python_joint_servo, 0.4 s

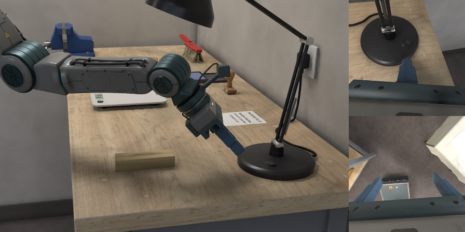R joints 48 0 68 0 -116 0, 724 -240 164, 0 0 -100, 0 -100 0, 110. L joints 36 16 60 -4 -57 -154, 800 480 56, 59 33 -73, 50 -87 1, 0. Torso joints 878. Camera 1202 -398 459, -51 80 -33, 84 54 1
right.servo_j([0.833, 0.000, 1.187, 0.000, -2.018, 0.000])
right.gripper.move(0.110)
left.servo_j([0.627, 0.283, 1.040, -0.072, -0.987, -2.684])
left.gripper.move(0.000)
torso.move(0.878)

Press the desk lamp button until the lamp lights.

right.servo_j([0.832, 0.000, 1.190, 0.000, -2.020, 0.000])
left.servo_j([0.769, 0.284, 0.766, -0.087, -0.812, -2.715])
